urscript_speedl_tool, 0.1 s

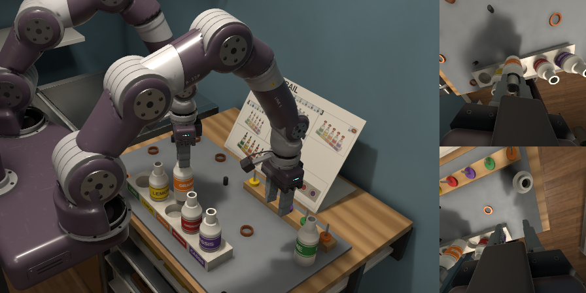R 163 757 861, -1 100 0, 49 0 -87, 43. L -68 760 1029, 0 100 1, 20 1 -98, 24. Base. Camera 1806, 2 57 82, 100 -4 0

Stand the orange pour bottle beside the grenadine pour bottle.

speedl(in_tool([0.179, 0.101, 0.044, -0.01, -0.01, 0.24]), a=5) # right
rq_move(139) # right
speedl(in_tool([-0.018, 0.084, 0.002, -0.01, -0.04, 0.20]), a=5) # left
rq_move(255) # left
set_base([0.000, 0.000, 0.00])
